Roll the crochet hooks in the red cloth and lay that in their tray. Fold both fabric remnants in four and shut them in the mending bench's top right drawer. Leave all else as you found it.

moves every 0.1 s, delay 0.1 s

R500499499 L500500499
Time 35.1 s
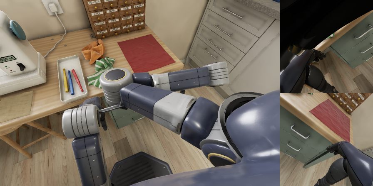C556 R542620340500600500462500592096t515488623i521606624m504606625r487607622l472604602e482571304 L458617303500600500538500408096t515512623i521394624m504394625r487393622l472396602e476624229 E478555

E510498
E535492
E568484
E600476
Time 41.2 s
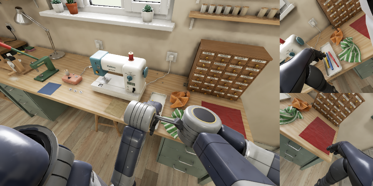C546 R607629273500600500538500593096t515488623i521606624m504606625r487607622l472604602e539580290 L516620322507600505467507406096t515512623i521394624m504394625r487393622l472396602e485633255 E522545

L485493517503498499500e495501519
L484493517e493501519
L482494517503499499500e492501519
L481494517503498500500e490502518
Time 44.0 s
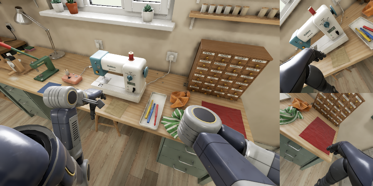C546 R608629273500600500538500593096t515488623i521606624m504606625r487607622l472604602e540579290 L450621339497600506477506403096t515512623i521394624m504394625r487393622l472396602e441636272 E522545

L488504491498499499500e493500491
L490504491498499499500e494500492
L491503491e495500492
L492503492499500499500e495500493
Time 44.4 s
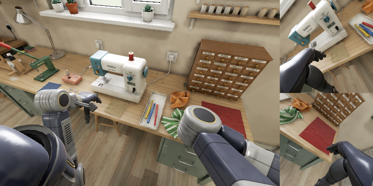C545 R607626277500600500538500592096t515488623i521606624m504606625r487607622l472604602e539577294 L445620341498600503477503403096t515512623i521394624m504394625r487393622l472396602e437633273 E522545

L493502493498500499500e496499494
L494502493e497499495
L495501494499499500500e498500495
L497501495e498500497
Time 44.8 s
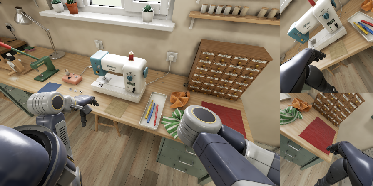C545 R607626277500600500539500592096t515488623i521606624m504606625r487607622l472604602e539577294 L441621338499600501477501403096t515512623i521394624m504394625r487393622l472396602e436633270 E522545

L498501495e498500497
L498501496499500499500e498500498
hold
hold
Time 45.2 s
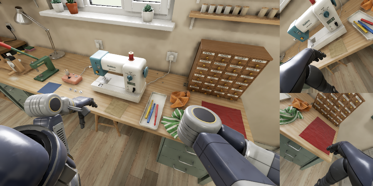C546 R608629273500600500537500593096t515488623i521606624m504606625r487607622l472604602e540579290 L440625331500600500479500402096t515512623i521394624m504394625r487393622l472396602e436636263 E522545

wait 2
L500499498
hold
L500498498
hold
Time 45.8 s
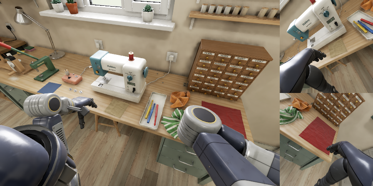C546 R608629273500600500538500593096t515488623i521606624m504606625r487607622l472604602e540580290 L440625331500600500479500402096t515512623i521394624m504394625r487393622l472396602e436636264 E522545

hold
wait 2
R501500498
R501501497499500499500
R501503496497499499500
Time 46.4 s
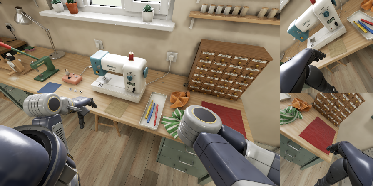C545 R607626276500600500539500592096t515488623i521606624m504606625r487607622l472604602e539577294 L440622336500600500478500402096t515512623i521394624m504394625r487393622l472396602e435633269 E522545

R500504496497499499500e495509497
R501505495496499498500e494512496
R502506493495499498500e494513496
R502506493494499497500e492514494
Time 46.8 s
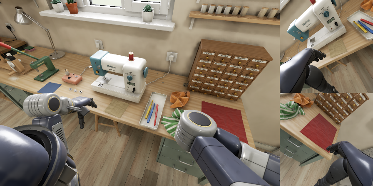C546 R608631271503600494536505593096t515488623i521606624m504606625r487607622l472604602e538583288 L440625331500600500479500402096t515512623i521394624m504394625r487393622l472396602e436636264 E522545

R503507492493498497500e492517493
R503508491492498496500e492518491
R504508490492498495500e490519490
R505507490492497495500e490522489
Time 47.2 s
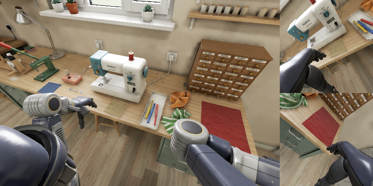C545 R609631271508598483535513593096t515488623i521606624m504606625r487607622l472604602e534587290 L440622336500600500478500402096t515512623i521394624m504394625r487393622l472396602e435633269 E522545

R505507490491496494500e491523486
R506507489490496493500e489524483
R507507490490495492500e490526480
R508506491491494491500e491527478
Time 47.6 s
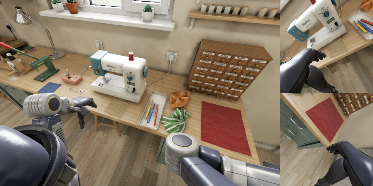C545 R612634266519593470532524592096t515488623i521606624m504606625r487607622l472604602e530597284 L440622336500600500478500402096t515512623i521394624m504394625r487393622l472396602e435633269 E522545

R508505492492492491500e492527477
R508503493492490490500e493527474
R508503494493487489500e494527471
R508502497495484488500e495527468
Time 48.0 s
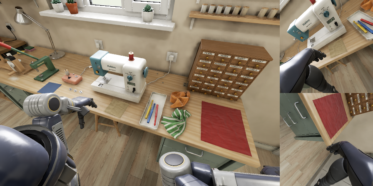C545 R616636263536585462523531592096t515488623i521606624m504606625r487607622l472604602e527609273 L440622336500600500478500402096t515512623i521394624m504394625r487393622l472396602e435633269 E522545

R508499499496482488500e497527465
R507496502497479487500e501526463
R506491506498475486500e504525462
R505485510500473485500e507523462
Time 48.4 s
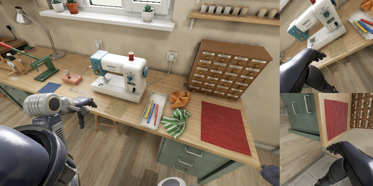C545 R620635264562573472502535594096t515488623i521606624m504606625r487607622l472604602e525621258 L440622336500600500478500402096t515512623i521394624m504394625r487393622l472396602e435633269 E522545

R503479515502472483500e511520463
R498471523505471483500e515518466
R490464533509473486500e520515473
R485467536511482493500e518508487
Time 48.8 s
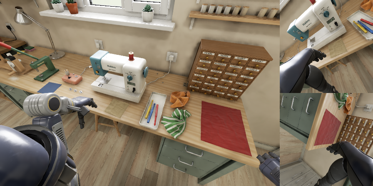C546 R622626271583555507470534589096t515488623i521606624m504606625r487607622l472604602e531633238 L440624331500600500479500402096t515512623i521394624m504394625r487393622l472396602e436636264 E522545

R485476531511493501500e512503501
R488481525511499506500e509500509 L500500499
R490482522510502508500e509499512
R491481521510503508500e510498512
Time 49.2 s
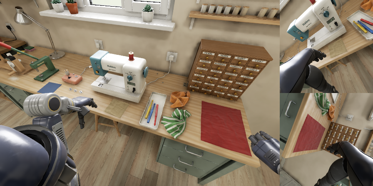C545 R615613289581554523461519590096t515488623i521606624m504606625r487607622l472604602e535632241 L440622336500600499478500402096t515512623i521394624m504394625r487393622l472396602e435633269 E522545

R491480520510503507500e511499512
R492478518509503506500e512499511
R492478517509503506500e514498511
R492477517509503506500e515498510
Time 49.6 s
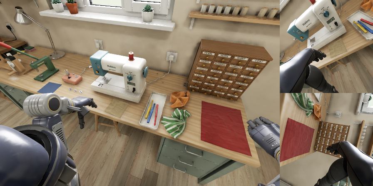C546 R611607295576559528464502593096t515488623i521606624m504606625r487607622l472604602e541634242 L440624331500600500479500402096t515512623i521394624m504394625r487393622l472396602e436636264 E522545

R492477515508503505500e517498510
R492477513507502504500e518498509
R492478512507502503500e519498507
R492478511507503503500e520498507
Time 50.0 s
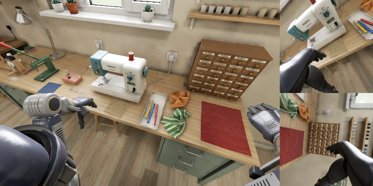C545 R607594305573561531469489595096t515488623i521606624m504606625r487607622l472604602e547630251 L440622336500600500478500402096t515512623i521394624m504394625r487393622l472396602e435633269 E522545

R493480510506503503500e521498506
R493481509506503503500e522497504
R493483507505503502500e522497503
R492485506504503501500e523497502
